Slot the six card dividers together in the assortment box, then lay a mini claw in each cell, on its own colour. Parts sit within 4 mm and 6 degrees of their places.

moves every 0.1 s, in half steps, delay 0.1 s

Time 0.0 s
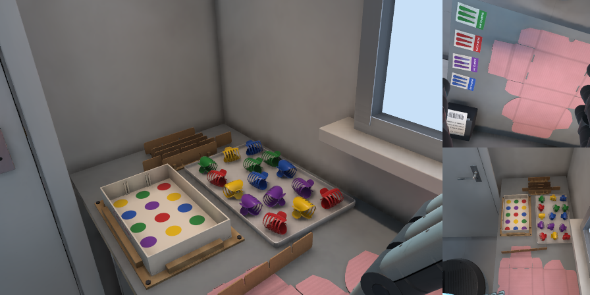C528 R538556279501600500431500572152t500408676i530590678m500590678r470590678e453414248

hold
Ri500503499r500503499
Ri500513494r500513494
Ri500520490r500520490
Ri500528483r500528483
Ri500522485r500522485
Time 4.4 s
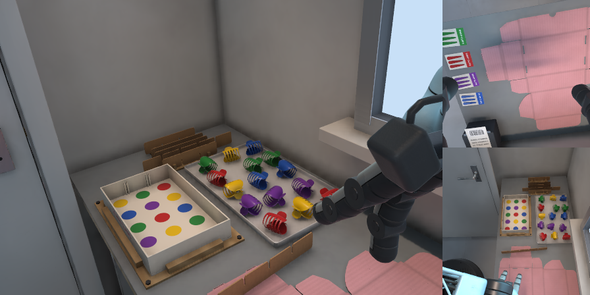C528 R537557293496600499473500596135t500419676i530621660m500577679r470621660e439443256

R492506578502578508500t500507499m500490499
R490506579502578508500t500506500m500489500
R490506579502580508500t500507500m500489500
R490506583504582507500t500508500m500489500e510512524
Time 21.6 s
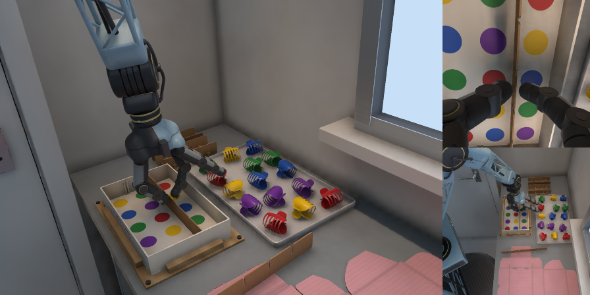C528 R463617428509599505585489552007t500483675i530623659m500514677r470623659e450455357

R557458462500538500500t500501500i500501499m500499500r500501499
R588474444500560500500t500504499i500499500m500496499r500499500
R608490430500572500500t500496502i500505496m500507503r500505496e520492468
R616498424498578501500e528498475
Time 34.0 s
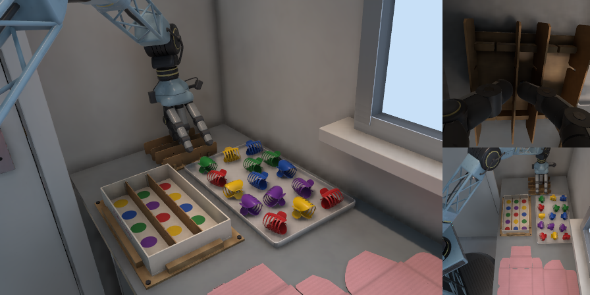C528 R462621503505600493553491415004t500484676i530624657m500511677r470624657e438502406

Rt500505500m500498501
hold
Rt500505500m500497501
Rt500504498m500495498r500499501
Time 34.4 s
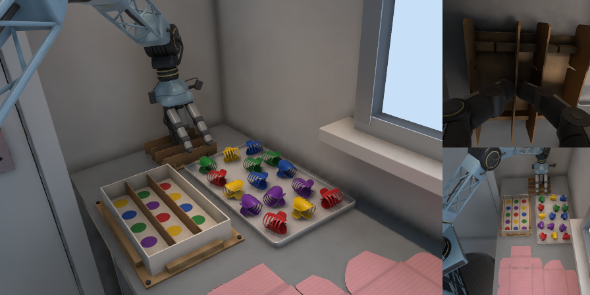C528 R462621503505600492553491415000t500487676i530624657m500509677r470624657e438502406

Rt500512494i500494505m500482491r500494505
Rt500520489i500493506m500471482r500493506
Rt500521488i500492506m500469481r500492506
R500496500t500522489i500492506m500468481r500492506
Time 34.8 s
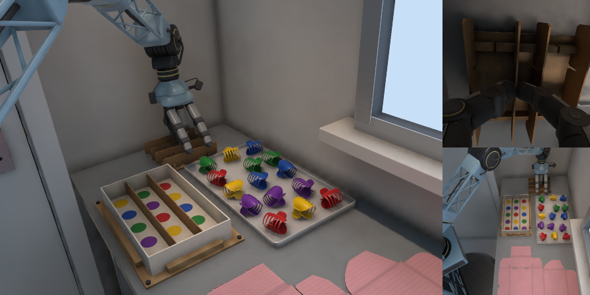C528 R462621503505600492553491415000t500489675i530619662m500507677r470619661e438502406

R500476500t500521489i500492506r500492506
R501452497i500492505r500492505
R502426486i500492505r500492505
R503420467i500492505r500492505
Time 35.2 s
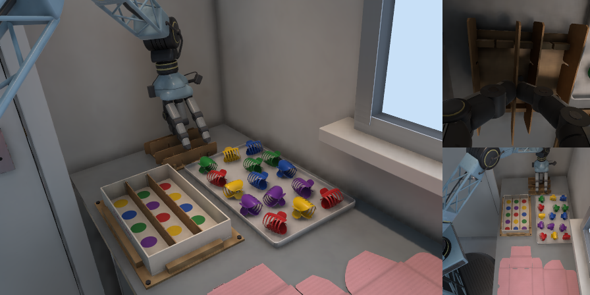C528 R462615502504600493553491415000t500489675i530609669m500507677r470609668e438499405

R506442428i500492505r500492505
R510476392497500499500i500492505r500492505e504410433
R513496370i500493503r500492504
R513498361
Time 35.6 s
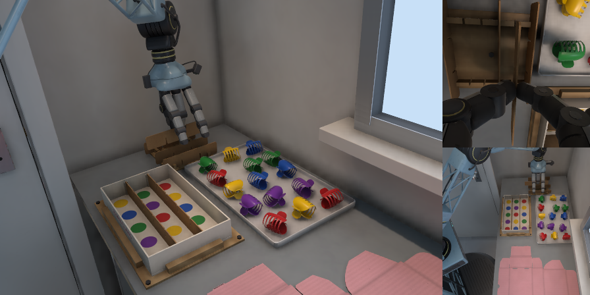C528 R463605486505600493553491416000t500489675i530600674m500507677r470600674e438483394

R512498355
R512498355497500499500i500498501r500498501
R515498356
R512498355e501442421
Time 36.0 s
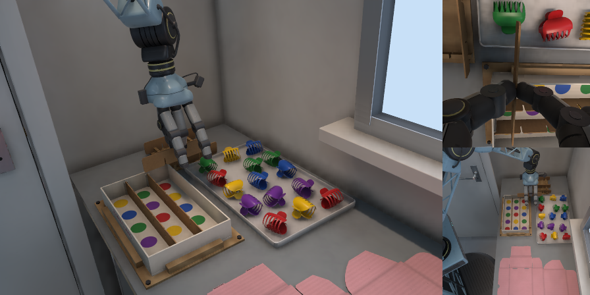C528 R466605456506600493553491416000t500489675i530596676m500507677r470595676e437466377

R514498354496500500500e502446420
R515500356e500452424
R514502359e497456428
R513504361496502500500e494462431
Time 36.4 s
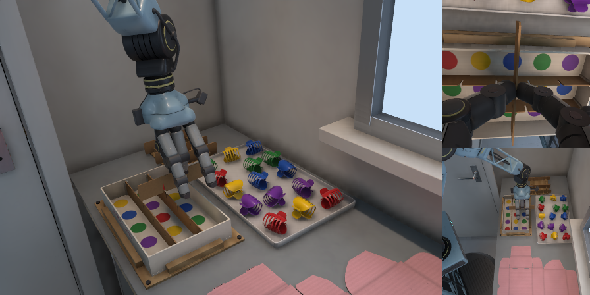C528 R469606426506599492553490416000t500489675i530595676m500507677r470595676e437454360

R509508390e497474450
R505514430497500499500
R504512469
hold
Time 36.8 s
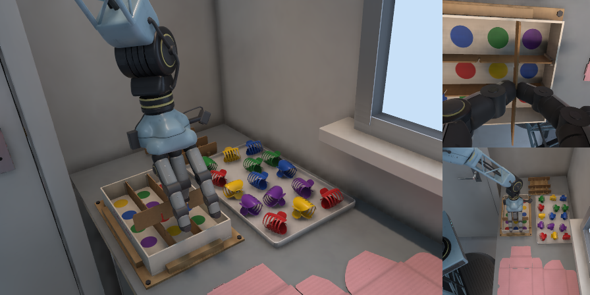C528 R471608406506599491552489416000t500489675i530595676m500507677r470595676e436447349

R502500499
hold
R500500500
R501500497504500498500
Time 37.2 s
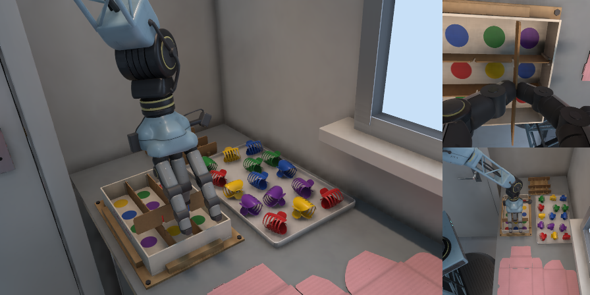C528 R471608406506599490552488416000t500489675i530595676m500507677r470595676e436448349

R501502497507500496500
R498508496509500495500
R497516499508500494500
R496516497
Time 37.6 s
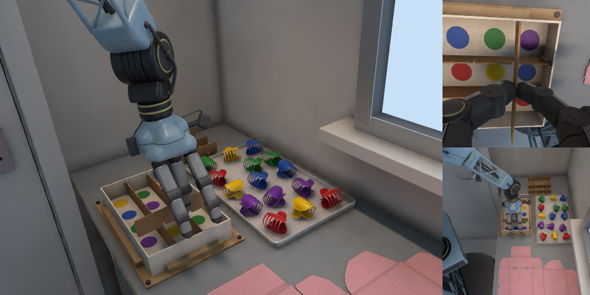C528 R471609405509599495552491415000t500489675i530595676m500507677r470595676e436447348

R496510497500500500500
R499508498496500504500
R503512501496500509500
R504518503496500509500
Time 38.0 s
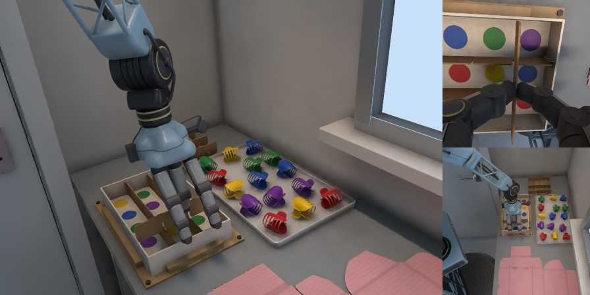C528 R471612405508599494552491415000t500489675i530595676m500507677r470595676e436448349

R505522502496500506500
R503526501
R501528502
R500528500
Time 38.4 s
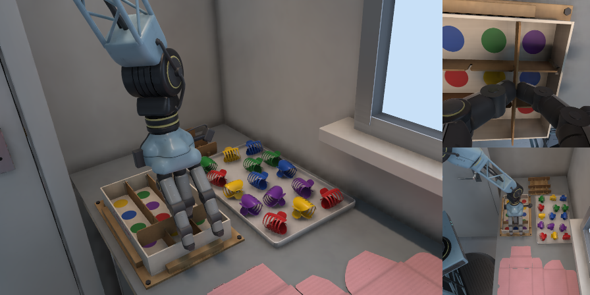C528 R471617405504600492553491415000t500489675i530595676m500507677r470595676e440451354

R500524500
R499514498
R500506500
hold
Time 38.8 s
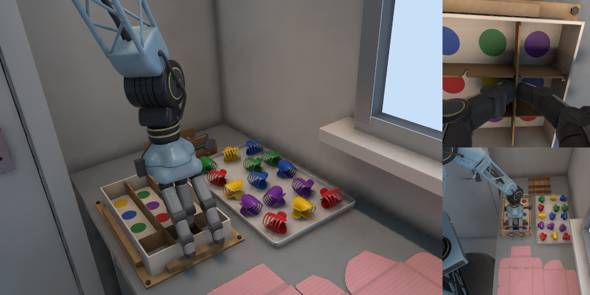C528 R471621405504600492553491415000t500489675i530595676m500507677r470595676e441453357

R500500500
Rt500518491m500472484
Rt500507497m500488495
Rt500499500m500499500
Rm500501500
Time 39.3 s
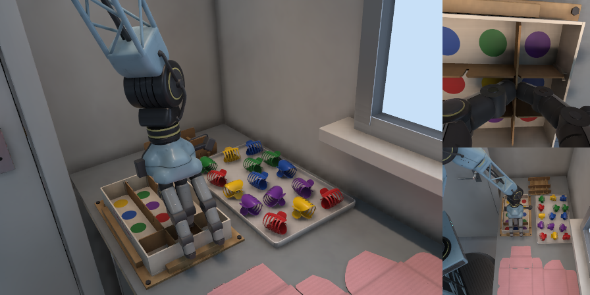C528 R471621405504600492553491415000t500489675i530595676m500508677r470595676e441453357

hold
Rt500500499m500500499
Rt500498500m500501500
Rt500494500i500507497m500506500r500507497
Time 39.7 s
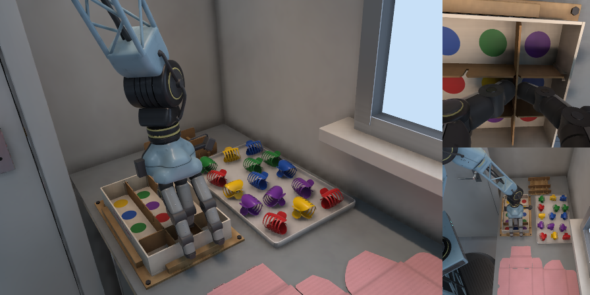C528 R471621405504600492553491415000t500487675i530595676m500510677r470595676e441453357

Rt500492500i500517491m500508500r500517491
Rt500495501i500519489m500506501r500517490
Ri500516489r500515490
Ri500513490r500512491
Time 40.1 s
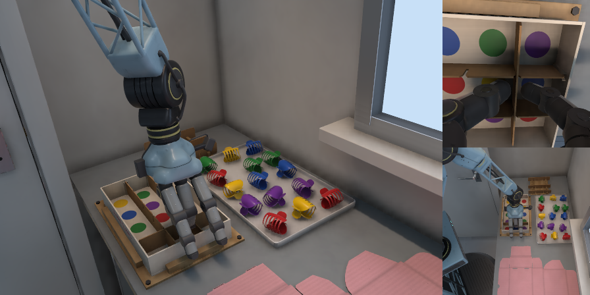C528 R471621405504600492553491415012t500481675i530609669m500516677r470608670e441453357

Ri500510492r500512491
Ri500507494
Ri500504497r500505496
Rt500501500i500502498m500499500r500502498
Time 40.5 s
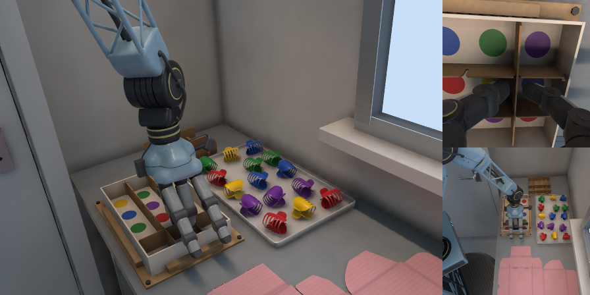C528 R471621405504600492553491415014t500480676i530622659m500517678r470622659e441453357

R499494498t500502499m500498499
R496488497t500508497i500497502m500489496r500498502
R495474498t500503500i500503498m500498500r500502498
R498462505t500504499i500504497m500494498r500502498
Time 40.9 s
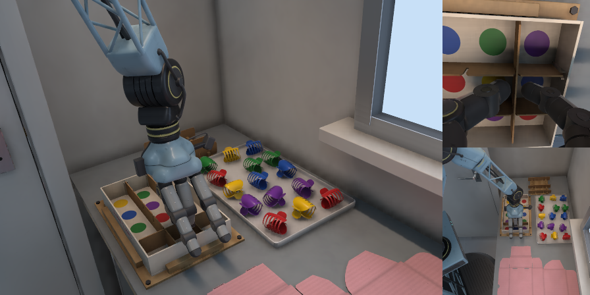C528 R471620405504600492553491415009t500482675i530620661m500514677r470622660e441452356

R501456533t500498501i500506495m500504502r500503497
R504460570t500499501r500504496
R504476606e506522538
R504492623m500501501e512536559
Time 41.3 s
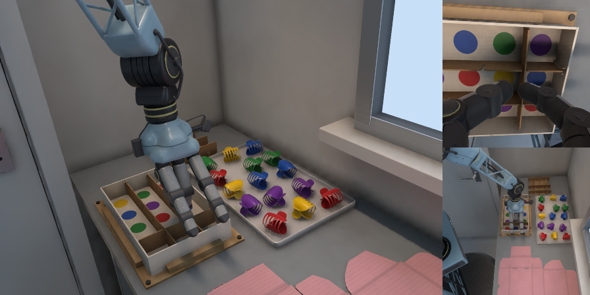C528 R471611412505600492553491415006t500484675i530624658m500513677r470621660e438450354

R504500632e514546572
R503502635e510550573
R503502635e509554572
R505502634e509558572
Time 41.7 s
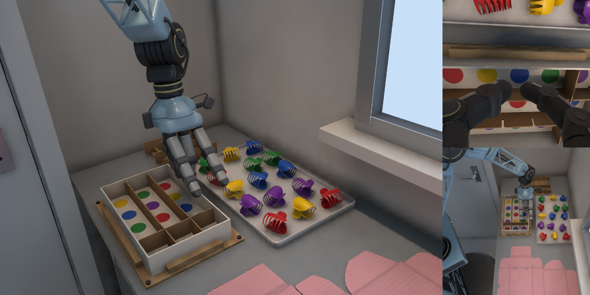C528 R472610438504600491553490415008t500483676i530624658m500514678r470621660e441459368

R505500634e507562572
R503500635e507566571
R505502634e507574571
R505502634e505580572
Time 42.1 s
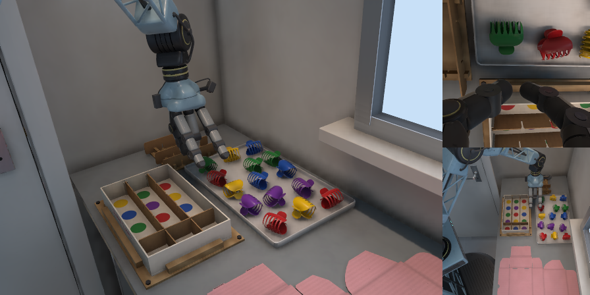C528 R472610466504600491553490415008t500483676i530624658m500514678r470621660e442473383

R505504630e504586570
R504506623e505592567
R502510597e504580552
R501510564e502558535
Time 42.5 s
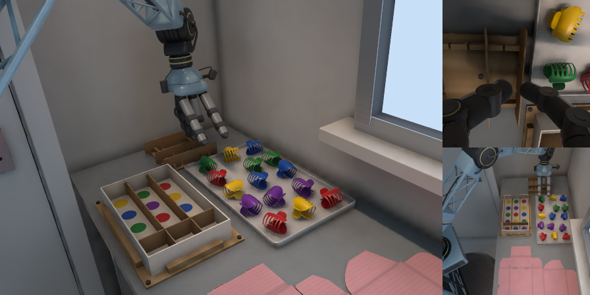C528 R473611493504600491553490415008t500483676i530624658m500514678r470621660e443491399

R502506530
R503502510
hold
hold
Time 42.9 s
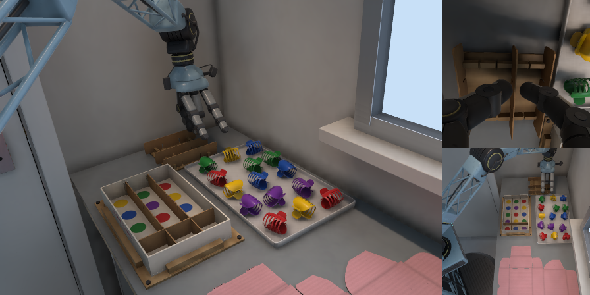C528 R473612502504600492553491415008t500483676i530624658m500514678r470621660e444500404

R491500491502500499500
R478504482
R464520473
R463540472
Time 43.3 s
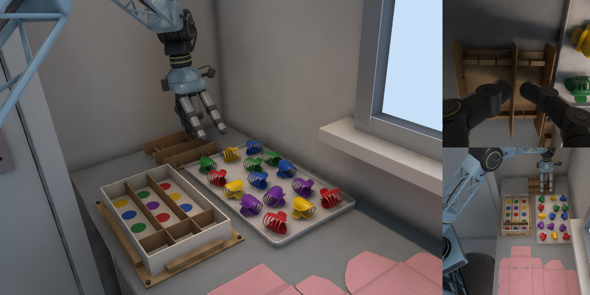C528 R471612500504600493553491415008t500483676i530624658m500514678r470621660e442497403

R475546481
R489536492
R499520498
hold
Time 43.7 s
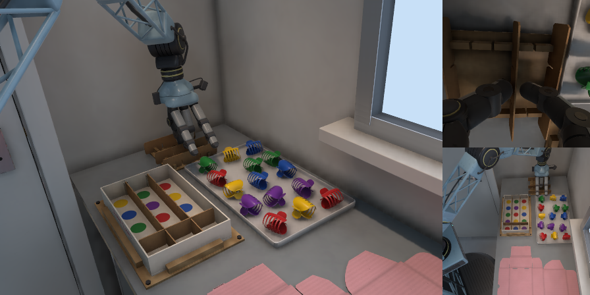C528 R466620497505600493553491415008t500483676i530624658m500514678r470621660e440496403

hold
hold
Rt500502500m500498500r500503497
R500500500t500505500m500495500
Rt500505500m500495500
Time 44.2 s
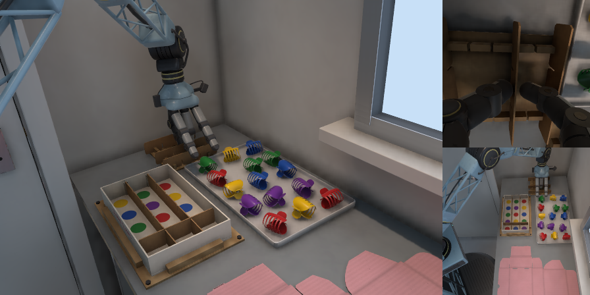C528 R466621497505600493553491415006t500484676i530624658m500514678r470621660e440497403

Rt500505500m500495500
R500496500t500502499m500496498
R502478499t500509496i500498502m500486493r500501499
R501454497t500517491i500494505m500474485r500498502
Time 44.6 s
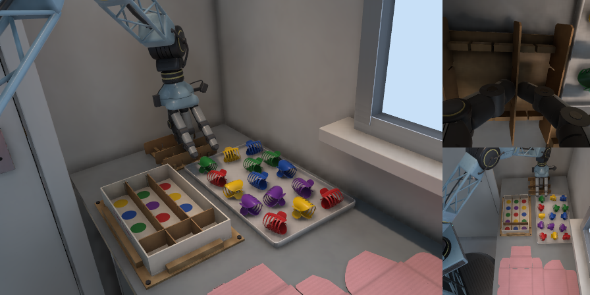C528 R466621497505600493553491415000t500487676i530624658m500509678r470620661e440497403

R500426487t500522488i500491508m500468481r500495504
R498418470i500491507r500493505e498440461
R498442429t500521489i500492506r500493505e499422445
R499474391497500499500i500492506r500492505e497414432
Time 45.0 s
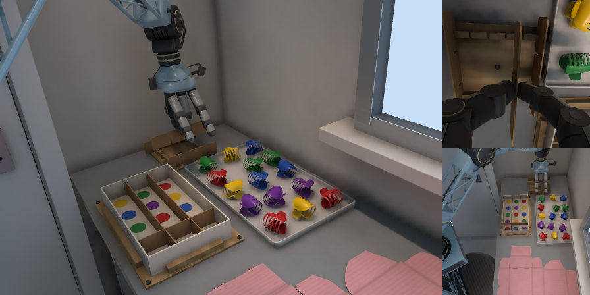C528 R466607492505600493553492415000t500489675i530615665m500508677r470614666e439488398

R495494366i500492505r500492505
R494498360r500492505
R496500359497500499500i500497502r500492504
R496498359i500495503r500494503
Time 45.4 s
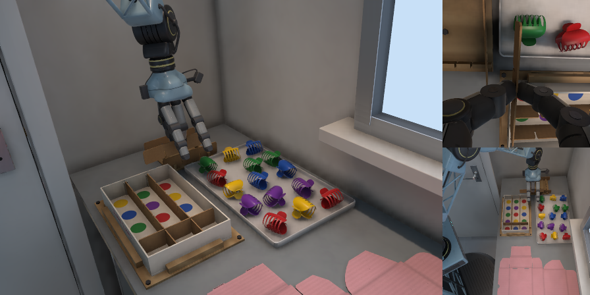C528 R465606465505600493553491415000t500489675i530606671m500508677r470605672e438470382

R496498359496500500500r500495502
R498500358i500498501r500495502e495446424
R497504360496500500500i500499500r500495502e494452427
R495506370e492460435
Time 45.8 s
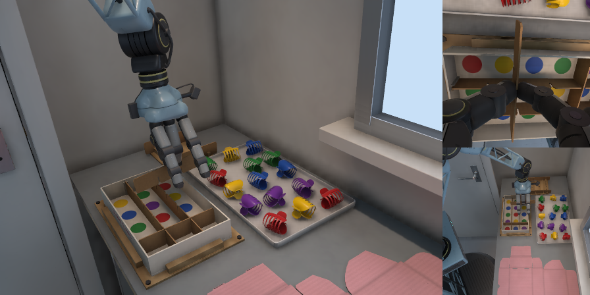C528 R464606436506599492553490416000t500489675i530602673m500508677r470597675e435457366

R496510403i500497501m500468481e494474456
R497514441i500496502e499488480
R501510475e501498497
R501504493497500499500i500496502e501502502
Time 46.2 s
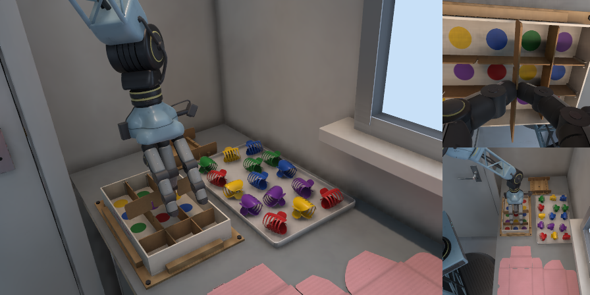C528 R464608418506599491553489416000t500489675i530599674m500508677r470595676e434450355

R500500500
hold
R500500500498500501500
R500498500495500507500i500498500
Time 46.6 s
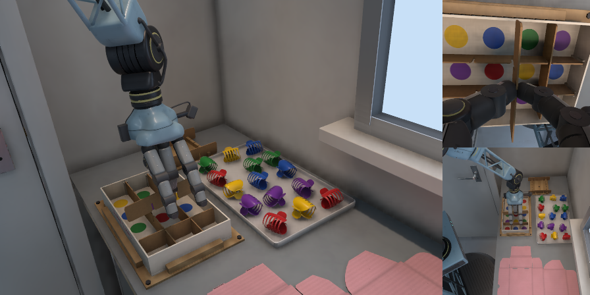C528 R464608418506599490553488416000t500489675i530596676m500508677r470595676e434450355

R500496500492500511500
R500500500496500504500
R497506499500500496500
R496514500503500492500
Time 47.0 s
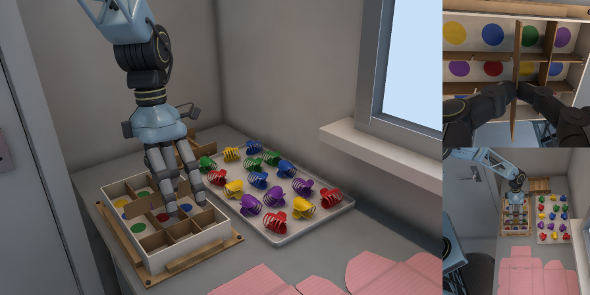C528 R464608417503599486553487416000t500489675i530594676m500508677r470595676e436451357

R497518499504500494500
R498514496
R496508496500500500500
R499508498498500505500
